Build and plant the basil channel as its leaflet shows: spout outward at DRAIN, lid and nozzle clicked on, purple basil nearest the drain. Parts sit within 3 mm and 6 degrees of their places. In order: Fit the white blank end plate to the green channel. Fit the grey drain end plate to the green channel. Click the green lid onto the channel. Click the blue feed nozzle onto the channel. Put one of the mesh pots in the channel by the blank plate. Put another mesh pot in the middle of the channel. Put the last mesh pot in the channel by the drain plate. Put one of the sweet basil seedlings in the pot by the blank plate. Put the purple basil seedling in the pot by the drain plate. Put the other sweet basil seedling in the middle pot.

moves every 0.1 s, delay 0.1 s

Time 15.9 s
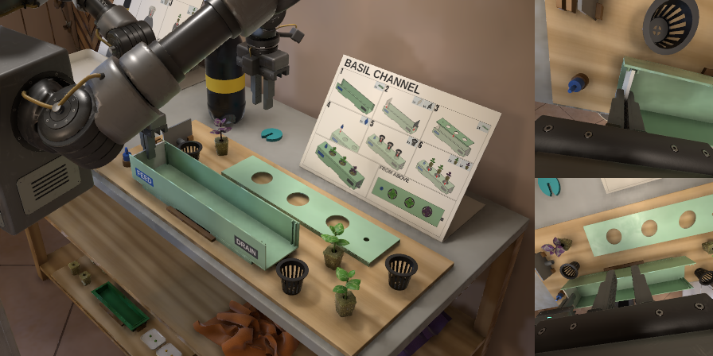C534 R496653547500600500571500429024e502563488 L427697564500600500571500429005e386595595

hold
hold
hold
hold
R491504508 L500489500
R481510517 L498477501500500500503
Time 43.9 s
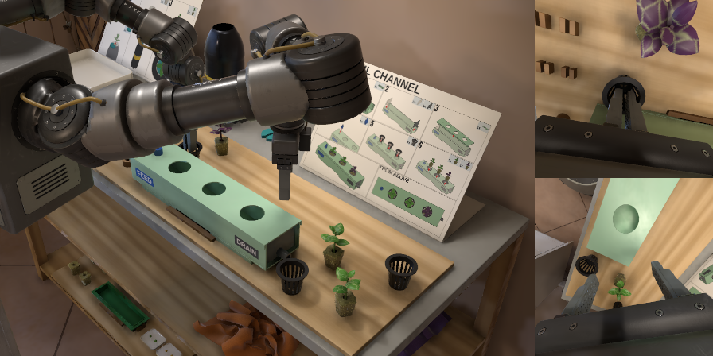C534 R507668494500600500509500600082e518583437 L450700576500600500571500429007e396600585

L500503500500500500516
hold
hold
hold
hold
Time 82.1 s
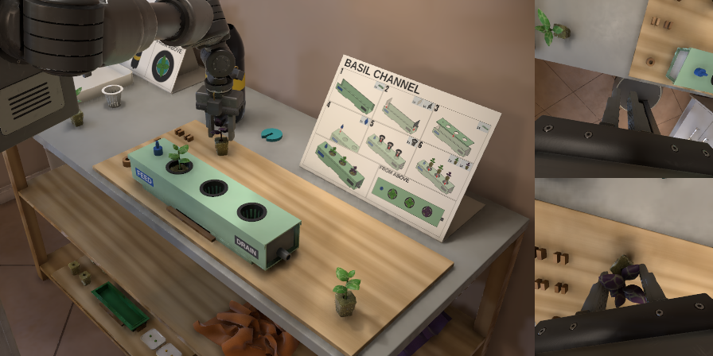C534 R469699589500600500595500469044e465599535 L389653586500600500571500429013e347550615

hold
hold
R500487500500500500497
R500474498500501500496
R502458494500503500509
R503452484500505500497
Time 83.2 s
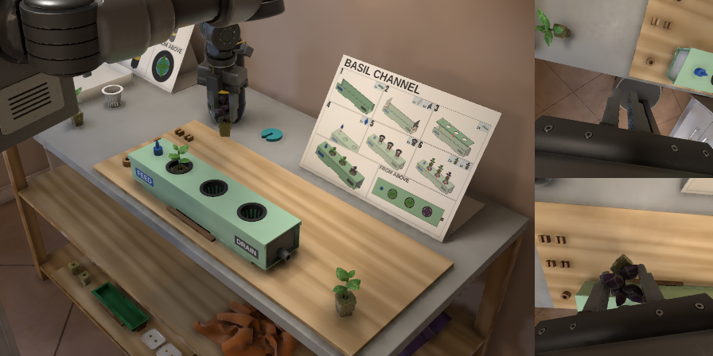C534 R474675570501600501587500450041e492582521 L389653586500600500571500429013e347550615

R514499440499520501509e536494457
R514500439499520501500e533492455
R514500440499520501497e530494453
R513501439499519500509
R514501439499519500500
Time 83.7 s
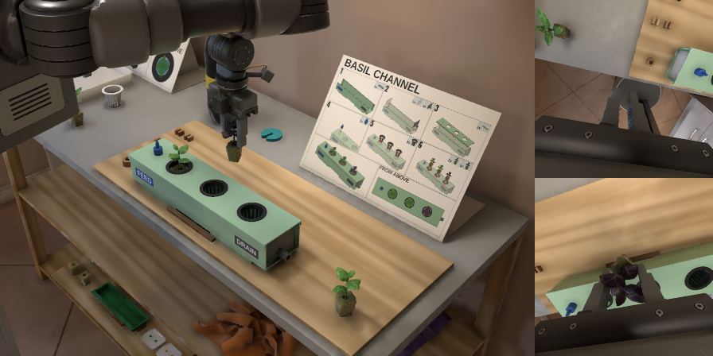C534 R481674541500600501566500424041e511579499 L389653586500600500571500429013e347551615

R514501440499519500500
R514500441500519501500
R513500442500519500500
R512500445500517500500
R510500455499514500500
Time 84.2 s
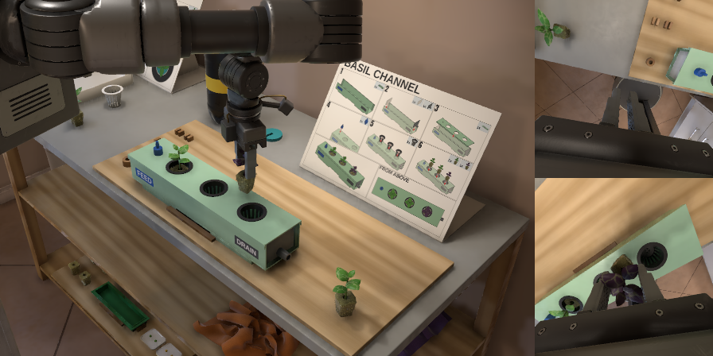C534 R488674509500600501535500406041e522580466 L389653586500600500571500429013e347551615

R507499467499510500500
R504500484499506500500
R501500494
R500500500
hold
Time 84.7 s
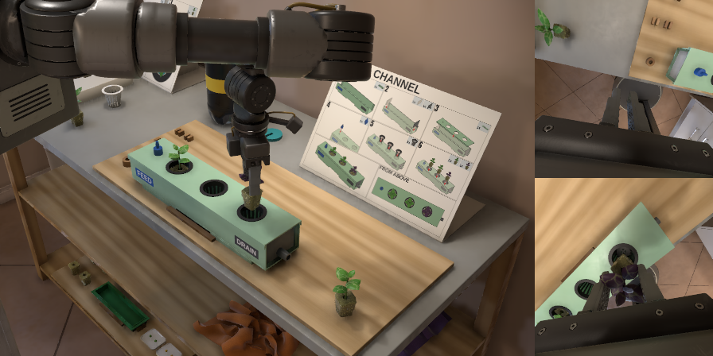C534 R490674501500600500526500403041e523580457 L389653586500600500571500429013e347551615

hold
R500505500
R500511500500500501500e499504502
R500515500e499506502
R500516500
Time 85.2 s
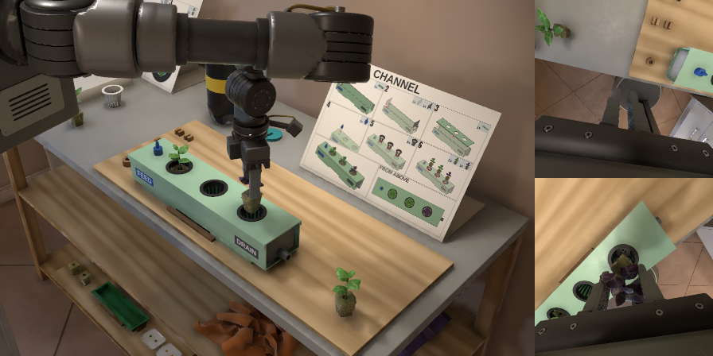C534 R491677501499600499526499403041e523581457 L389653586500600500571500429013e347550615

R500518500
R500519500
R499519500
R500518500
R500515500
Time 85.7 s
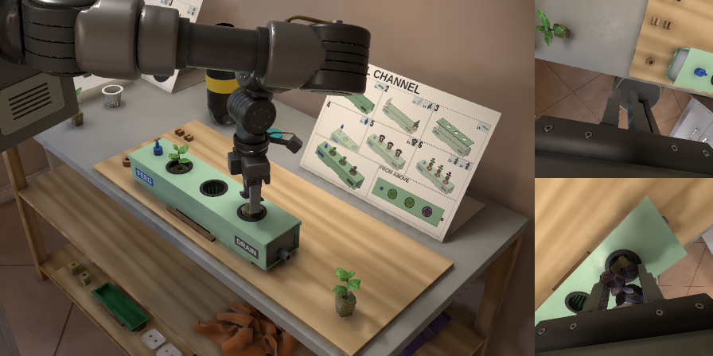C534 R490686501499600499526499403041e522586458 L389653586500600500571500429013e347550615

R500511500500500500517
R500505500
hold
hold
hold
hold
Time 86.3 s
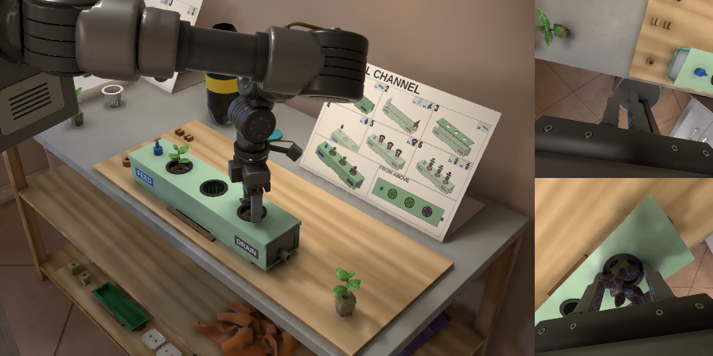C534 R491690501499600499526499403058e522589459 L389653586500600500571500429013e347550615

R500488500
R500474500
R502458498500498500500
R505453492500495500500e504468485
R518467478500487500500
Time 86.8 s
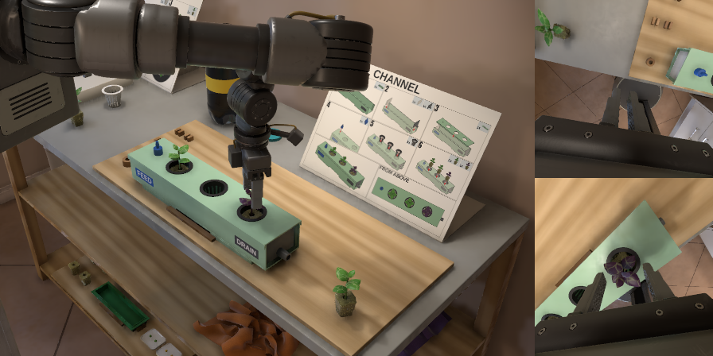C534 R491676500499600500529500404058e523581455 L389653586500600500571500429013e347550615

R531488464500478500500
R540503454500473500500
R541507453500472500500
R541508454500472499500
R540508455500471499500
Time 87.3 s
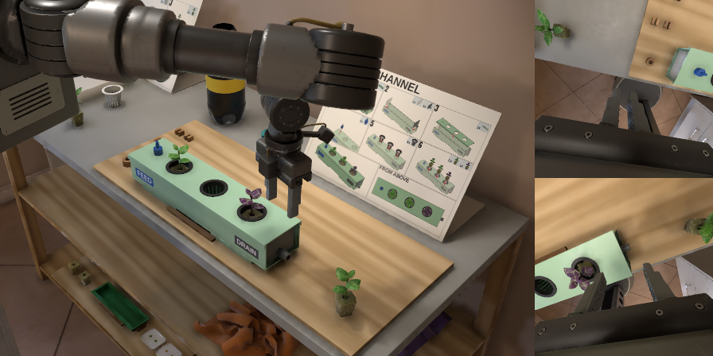C534 R507674482499600500562500422058e522578433 L390653586500600500571500429013e347550615

R539507455500471499500
R539507454500471500500
R540507455500472500500
R538507458500474500500
R530506466500479499500
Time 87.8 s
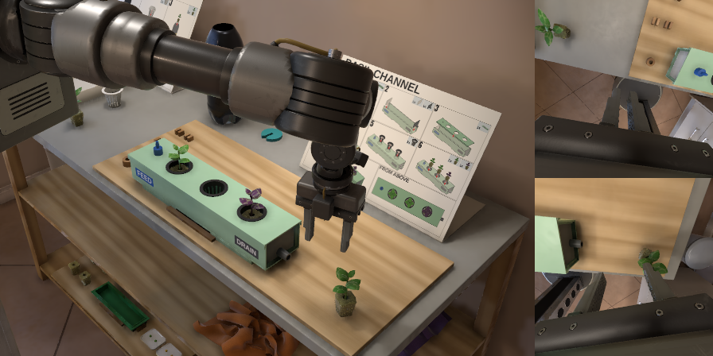C534 R527678460499600500591501460058e514577411 L389653586500600500571500429013e347550615

R521504476500484499500
R511501487500491499500
hold
hold
hold
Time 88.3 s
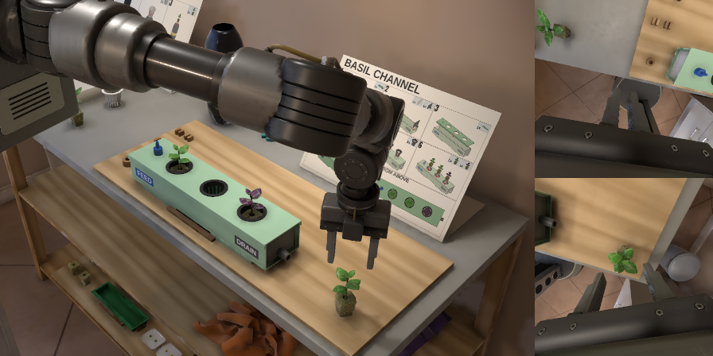C534 R535679451500600500597500477058e511577405 L389653586500600500571500429013e347550615

hold
R499510500
R498519500
R499527499
R500529500
R500530500
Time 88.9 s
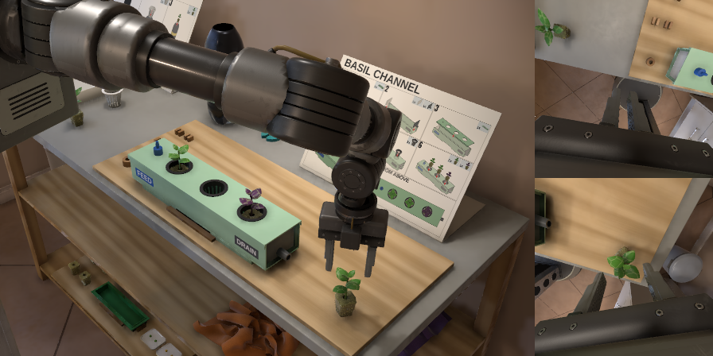C534 R535686451500600500597500477058e513578408 L389653586500600500571500429013e347550615

R500527500e507507515
R500521500500500500500e506505514
R500514501
R499507500
hold
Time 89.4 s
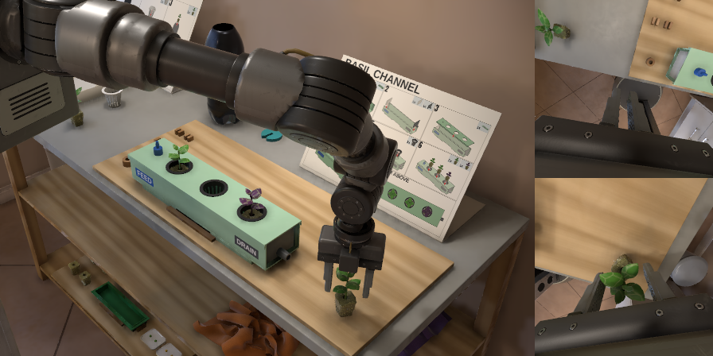C534 R535698451500600500597500477058e516582415 L389653586500600500571500429013e347550615

hold
R500499499500500500497
R500500500500500500496
R500500500
R500500500500500500497
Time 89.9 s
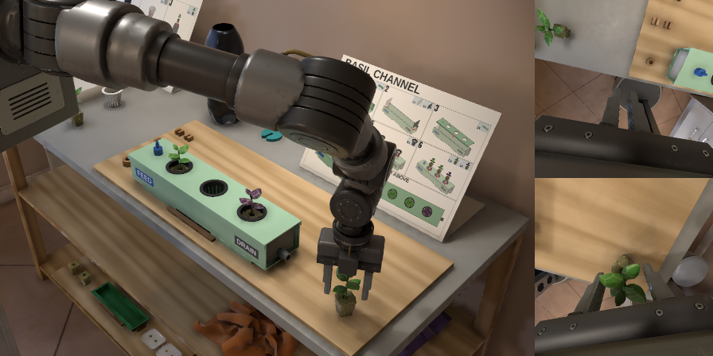C534 R534699451500600500597500477054e516582415 L389653586500600500571500429013e347550615

hold
R500500500500500500497
hold
R500500500500500500497
hold
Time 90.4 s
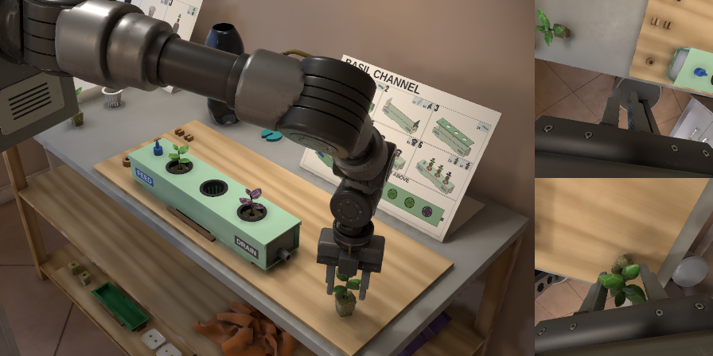C534 R534699451500600500597500477048e516582415 L389653586500600500571500429013e347550615

R500499500500500500497
hold
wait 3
R500488500
R500475500
R500459500
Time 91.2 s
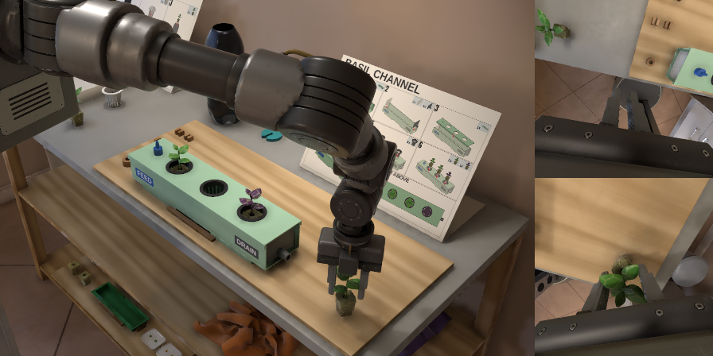C534 R535697451500600500597500477042e516582414 L389653586500600500571500429013e347550615

R499450500
R497444502500501500500
R494444506500502500500
R487449515500506501500
R479456524499510501500
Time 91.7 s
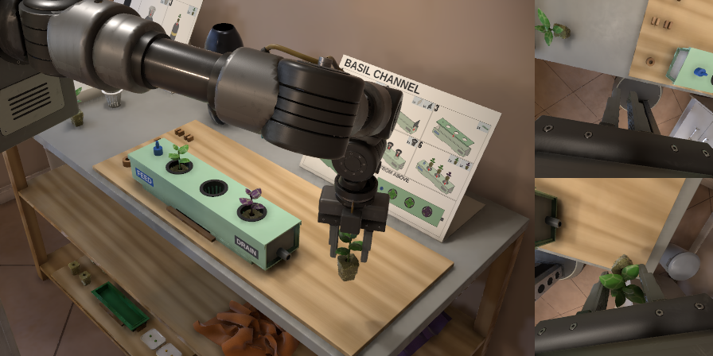C534 R534673452500600500597500476042e510576403 L389653586500600500571500429013e347550615

R470469534499514501500
R465482540499517500500
R461492544500518500500
R460498544500519501500e519495541 Le500501500
R459500544500519501500e519494548
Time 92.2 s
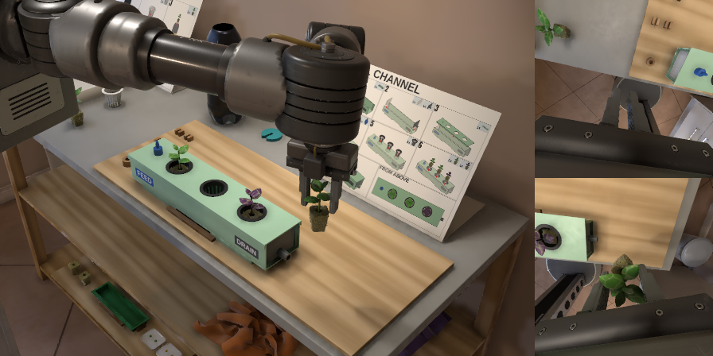C534 R519659468501600500589499454042e514574411 L389653586500600500571500429013e347550615

R460500544500519501500e518492553
R460500544500519501500e516490558
R460500544500519501500e513484565
R460499544500519500500e509484570
R460499543500519500500
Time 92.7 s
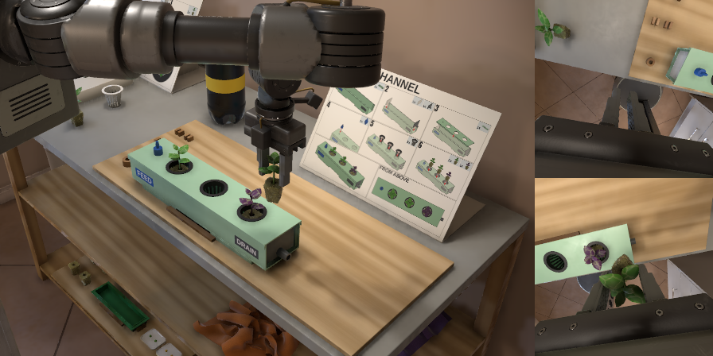C534 R499659489500600500569500428042e523569438 L389653586500600500571500429013e347551615

R460500543500519500500
R460501543500519501500
R460503543501519501500
R463508541501518500500e484503564
R468520535500515500500
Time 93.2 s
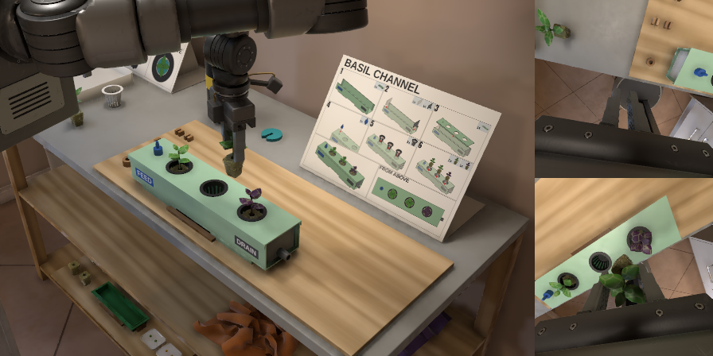C534 R478660513500600500540500408042e519568480 L389653586500600500571500429013e347551615

R475531527500512500500
R486534515500507500500
R495528506
R500516500
hold
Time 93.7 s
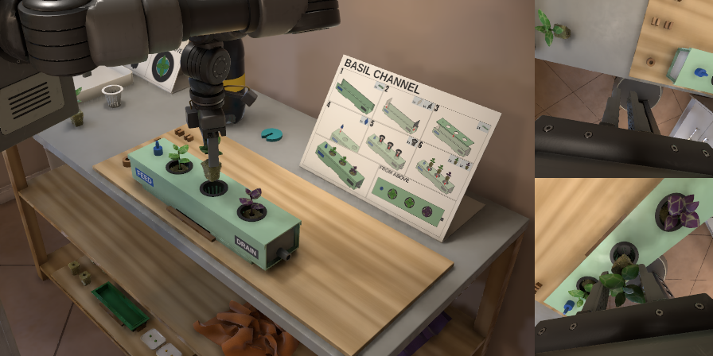C534 R469673522500600499527499404042e514577493 L389653586500600500571500429013e347551615

hold
hold
hold
R501506499500501501500
R502514498
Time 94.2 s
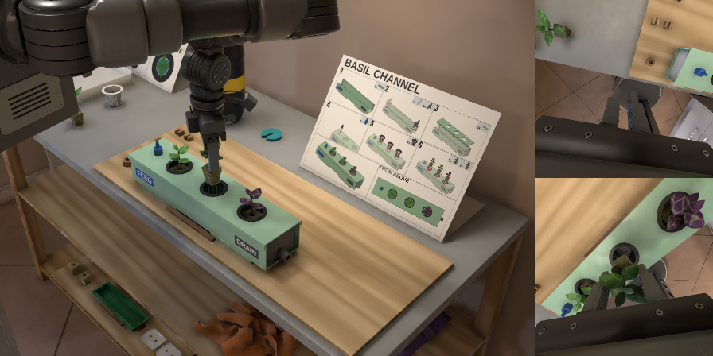C534 R469674522500600500527500404042e514578492 L389653586500600500571500429013e347551615

R502519498
R501521500
R500523500
R499524500
R499520500
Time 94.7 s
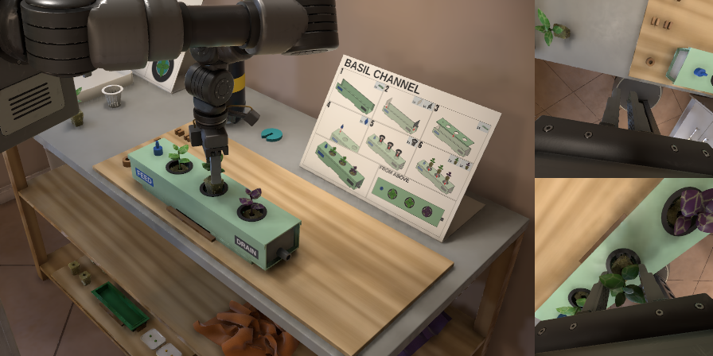C534 R470683522499600499526500403042e514586491 L389653586500600500571500429013e347551615

R500515500501500500516
Re499503500
R500502500
hold
hold
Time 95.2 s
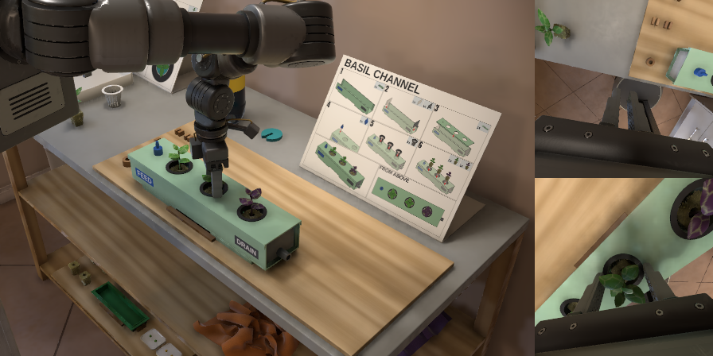C534 R469690522499600500526500403058e513590491 L389653586500600500571500429013e347551615

hold
hold
R501488499
R500475500
R500459500
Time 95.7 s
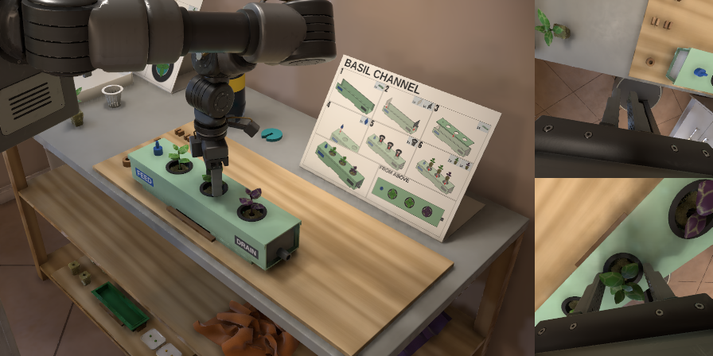C534 R470685522499600500526501403058e514587491 L390653586500600500571500429013e347551615

R500451502
R506449511e502458502
R512455522499500500500
R519469534
R522482541
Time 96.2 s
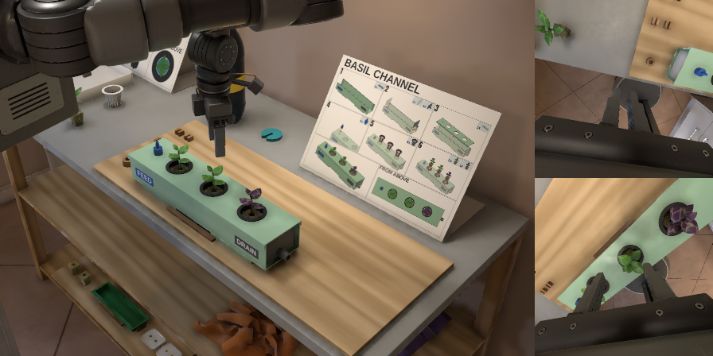C534 R473665527500600500526500403058e515572491 L389653586500600500571500429013e347551615

R520491537
R516494527
R509496514500500499500
hold
hold
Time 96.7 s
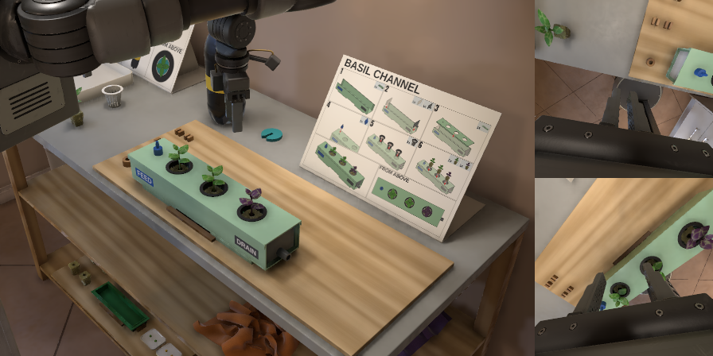C534 R480661541500600499526499403058e512567496 L389653586500600500571500429013e347551615

hold
hold
hold
hold
hold
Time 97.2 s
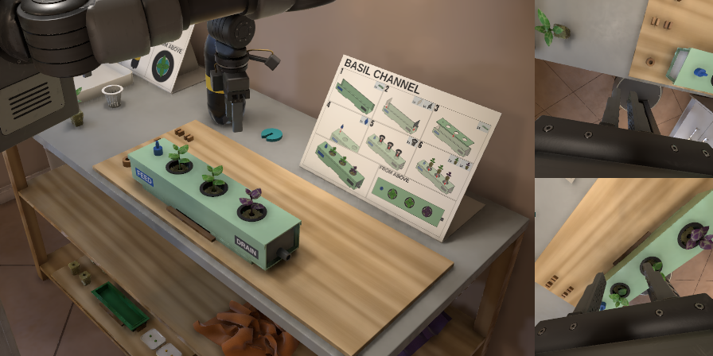C534 R480661541500600499526500403058e512567496 L389653586500600500571500429013e347551615

hold
hold
hold
hold
hold
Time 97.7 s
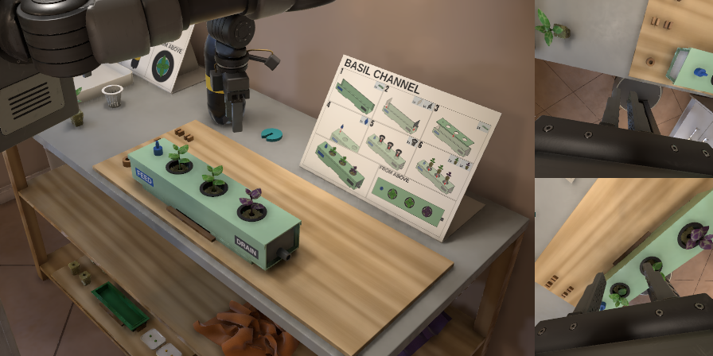C534 R480661541500600500526500403058e512567496 L389653586500600500571500429013e347551615

hold
hold
hold
hold
hold
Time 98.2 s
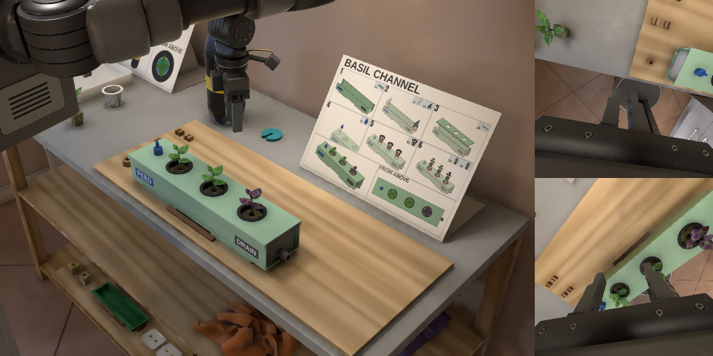C534 R480661541500600500526500403058e512567496 L389653586500600500571500429013e347551615

done
